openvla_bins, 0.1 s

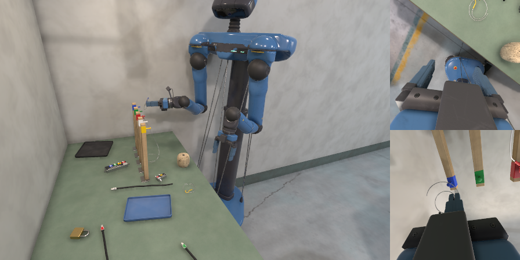R -291 -162 1227, -100 6 -7, 9 34 -94, 2. L 148 131 1057, -20 95 26, -73 -32 60, 94. Base. Camera 700, 5 -91 -42

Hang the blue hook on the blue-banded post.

125 141 131 134 115 114 0 128 128 128 128 128 128 255 128 128 128
